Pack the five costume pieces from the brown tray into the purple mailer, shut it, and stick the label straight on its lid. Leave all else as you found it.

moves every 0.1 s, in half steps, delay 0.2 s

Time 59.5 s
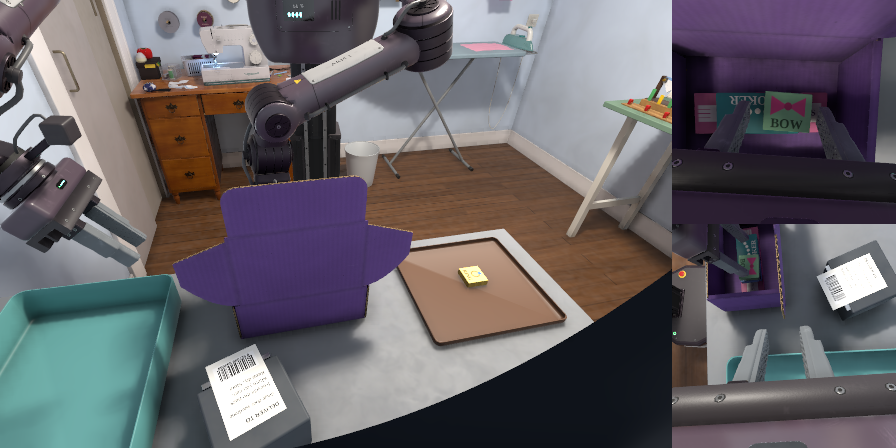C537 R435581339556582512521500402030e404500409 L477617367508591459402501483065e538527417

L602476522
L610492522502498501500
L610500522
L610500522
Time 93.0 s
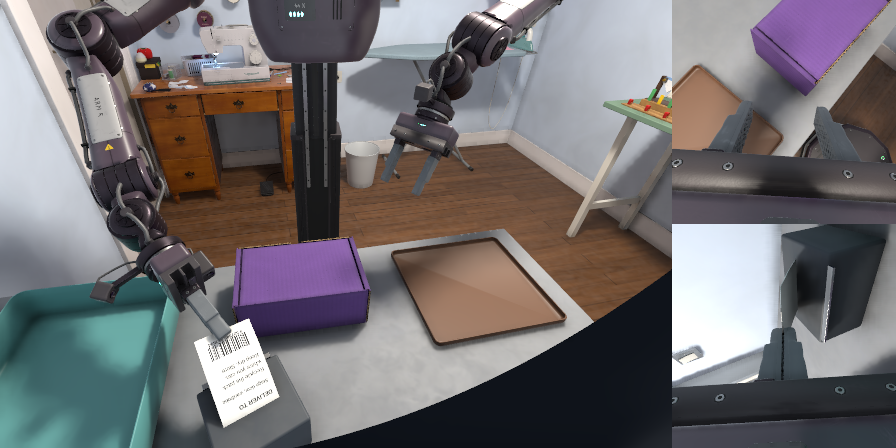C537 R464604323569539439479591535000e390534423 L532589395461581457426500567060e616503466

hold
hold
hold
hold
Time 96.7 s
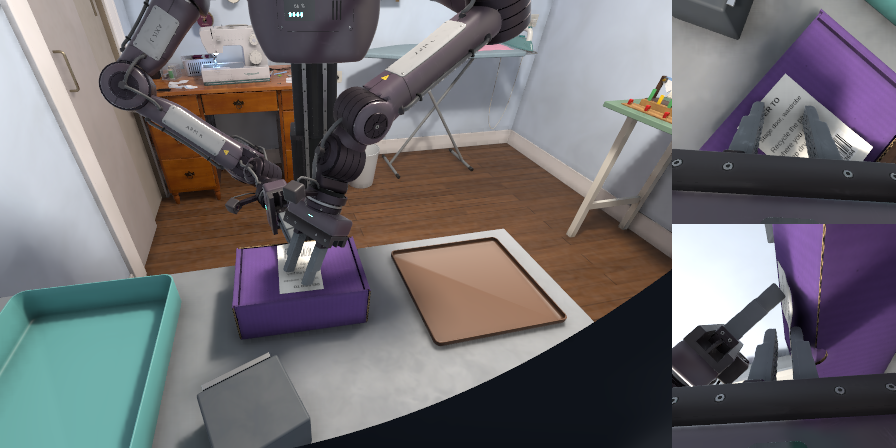C537 R483612379542520412496598520012e392557442 L485614360467587463427502569037e565516417

hold
hold
hold
hold
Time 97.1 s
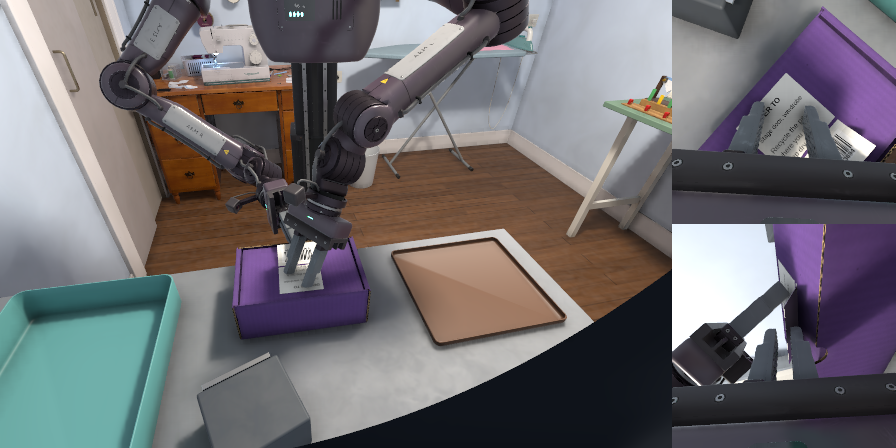C537 R483612379542520412496598520012e392557442 L485615360467586462427502569038e565516417

R501498498
hold
hold
hold
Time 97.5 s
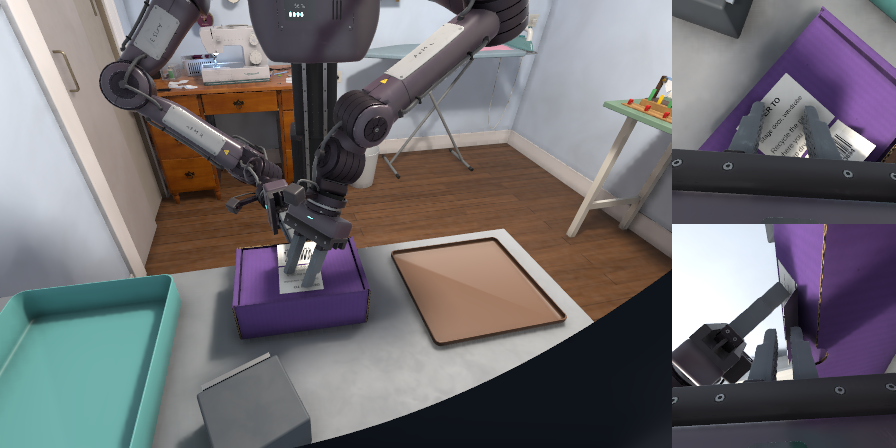C537 R483612378542520412496598520012e392557442 L485615360467586462427503569037e565516417

R495498515e498496499
R487496528e492494503 L500504503
R478486532502500501500
R471476528506500502500 L500502503
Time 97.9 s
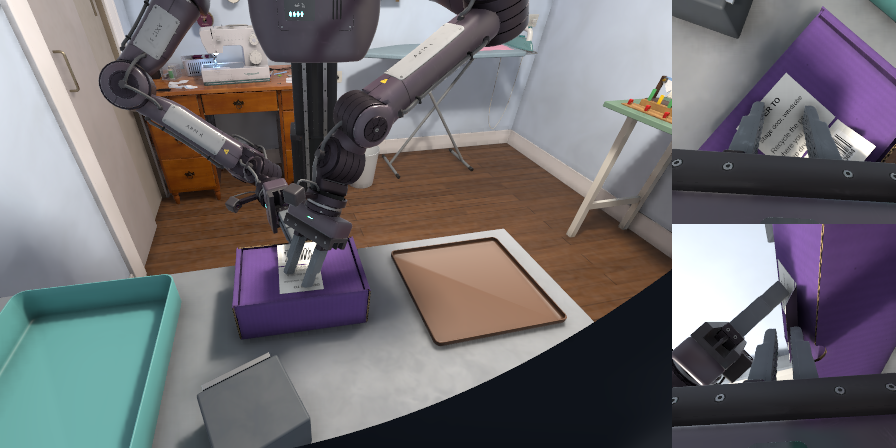C537 R483611380542520412496598520012e392557442 L485615360467587462427502569037e565516417

R454456516512500505500 L501490508502502501500
R441436505518500507538 L500478516
R430432496522500511500 L496476536
R424436490524500512500 L493486557
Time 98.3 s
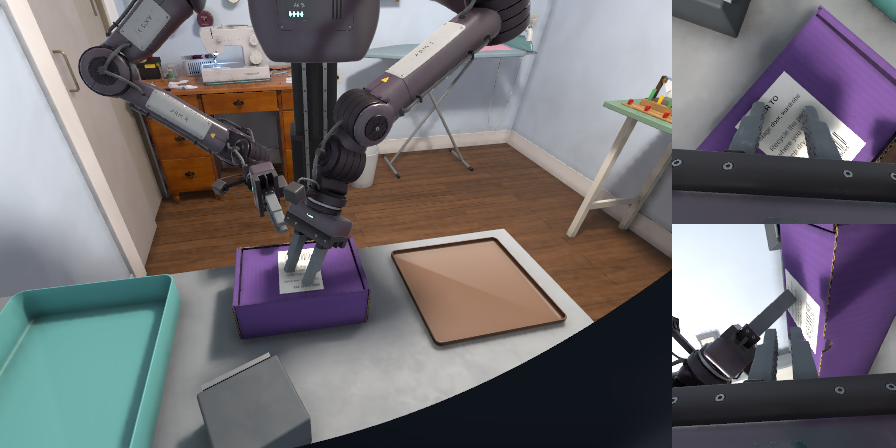C537 R474604385541527413493596527012e384551444 L485614361467587463428502569037e566516417

R421442485525498514500 L493498552
R424448485527498512500 L496508536
R437462488521500510500 L500516518503500500500
R458476491513500506500 L502518507
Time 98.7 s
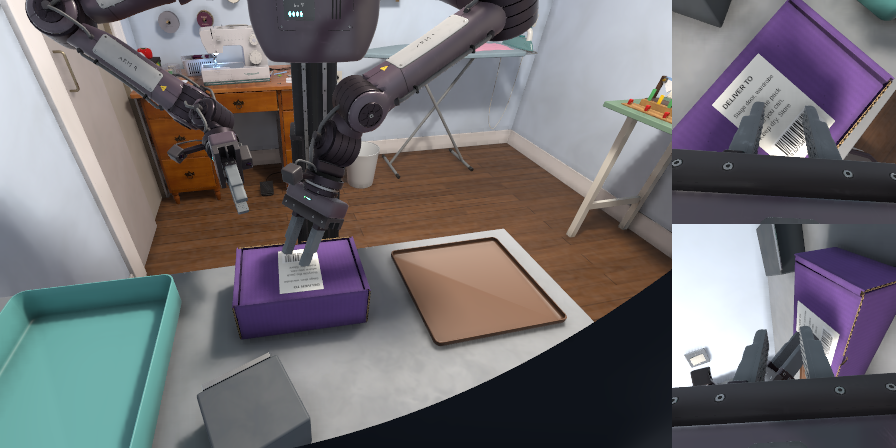C537 R457591382538546420484588544037e366527452 L483612370466587463428502569037e569514418

R480488496507500504500 L502518501
L500514503
hold
hold
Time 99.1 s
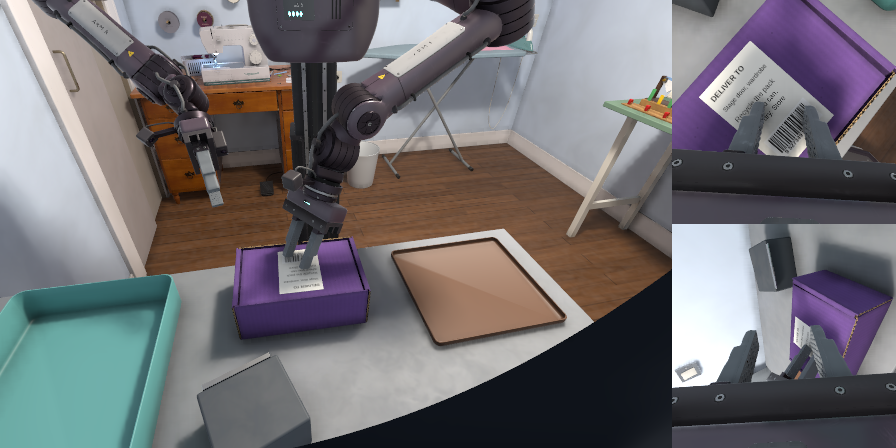C537 R449586380536555425481583552050e360514461 L483616371466587464428501569037e568517418

hold
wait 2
R504498501
hold
hold
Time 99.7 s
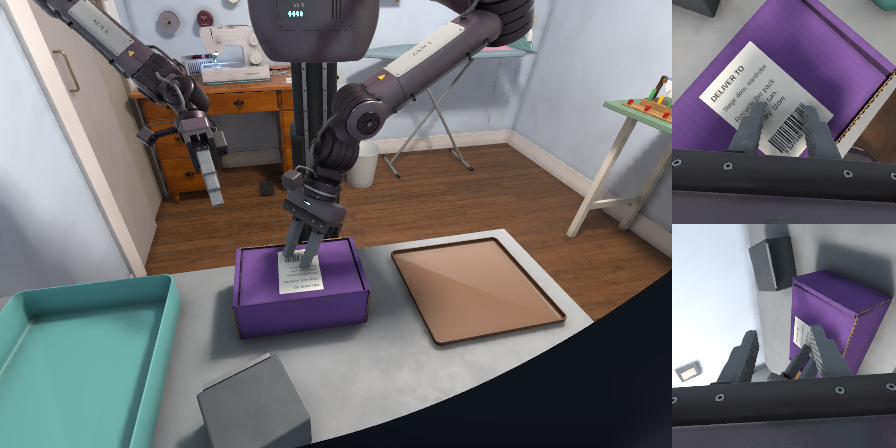C537 R449587380536555425481583552050e360514461 L483616371467587463428502569038e568517418

hold
L503488505
L509466508
L524440518
L545430536e557448517
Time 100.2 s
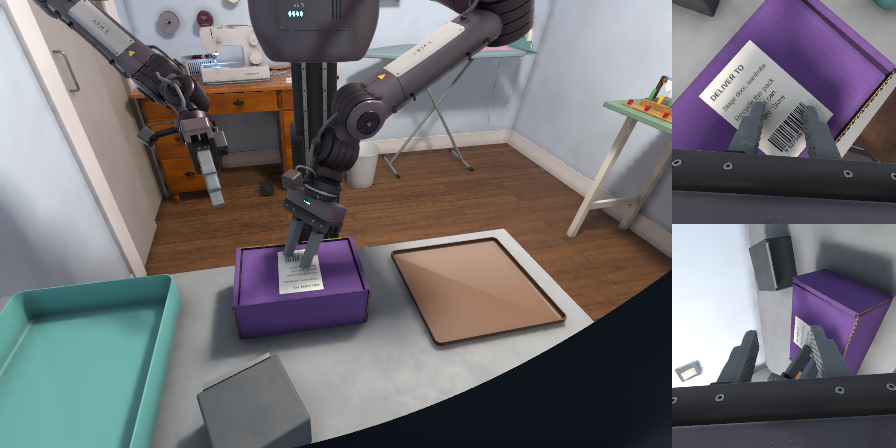C537 R449587380536555425481583552050e360514461 L483615372467587464428502569037e568516418

L559428548
L568436553
L568442553
L562444550
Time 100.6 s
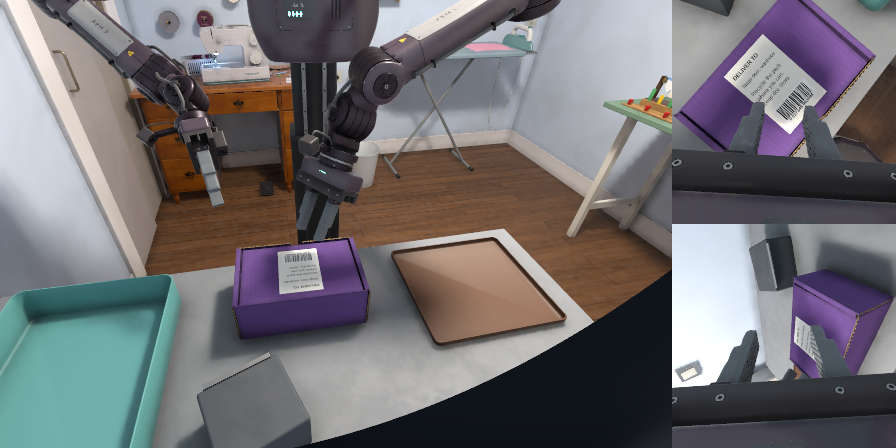C537 R449586380536555425481583552050e360514461 L491601378466587464428501569037e580507422

L549456539
L532472527
L517486514
L506494505
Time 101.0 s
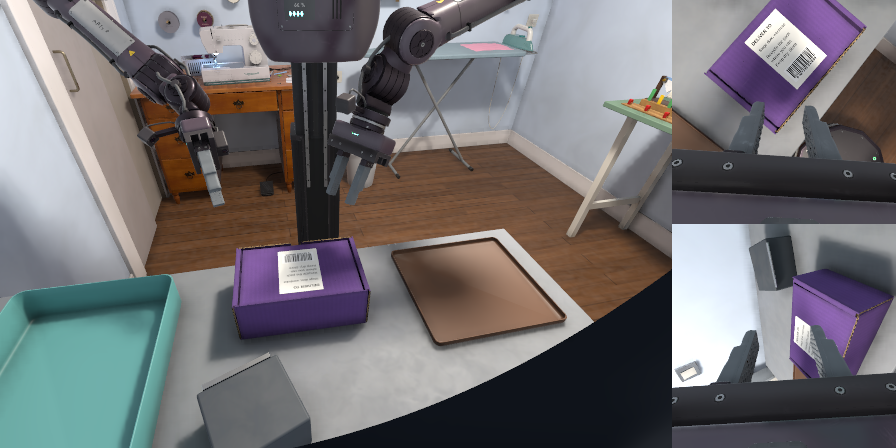C537 R449586380536555425481583552050e360514461 L504590388466587464428501569037e594500432

hold
hold
hold
hold
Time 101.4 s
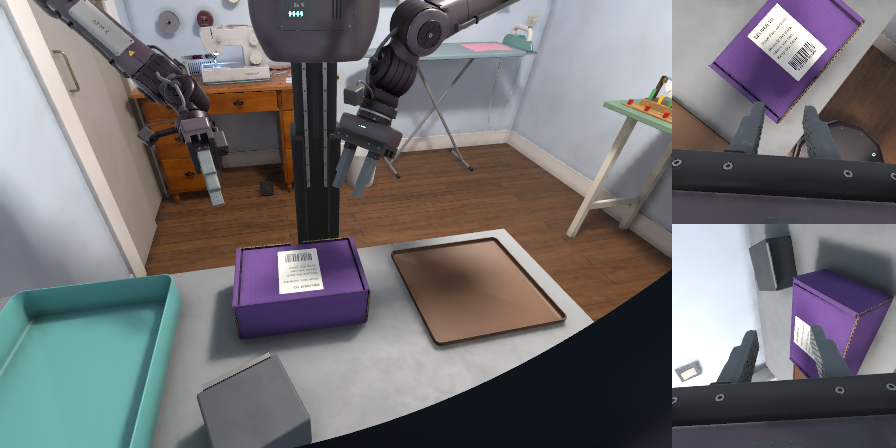C537 R449586380536555425481583552050e360514461 L506588389466587464428501569037e597499434

hold
L505498504
hold
hold
L500500503
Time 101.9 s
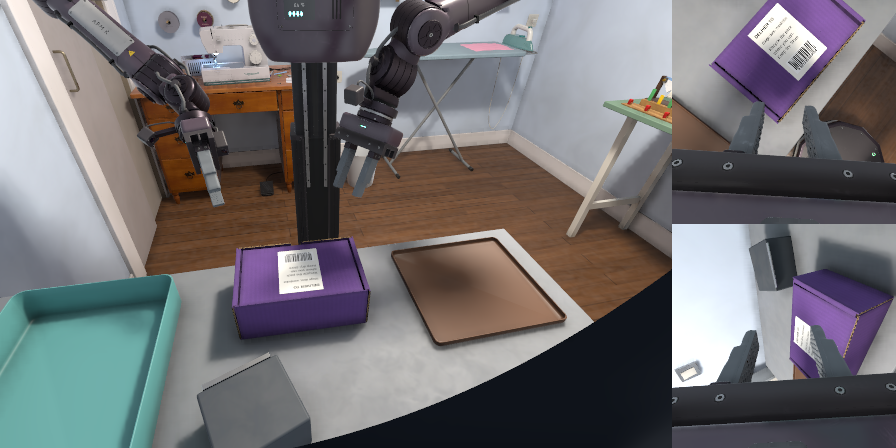C537 R449586380536555425481583552050e360514461 L507588390466587464428501569037e597499435

hold
hold
hold
hold
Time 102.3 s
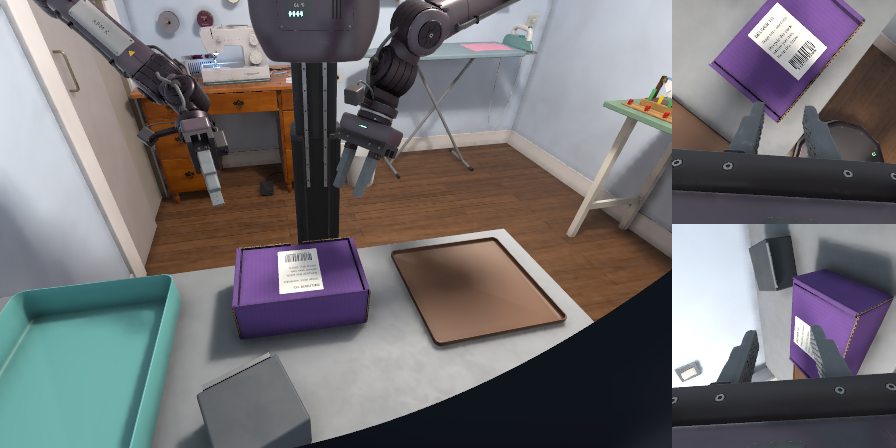C537 R449586380536555425481583552050e360514461 L507588390466587464428501569037e597499435

hold
hold
hold
hold
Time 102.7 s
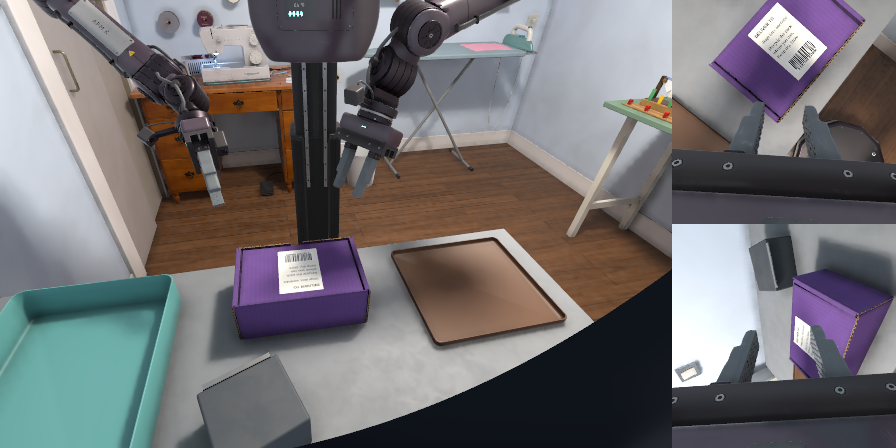C537 R449586380536555425481583552050e360514461 L507588390466587464428501569037e597499435

done
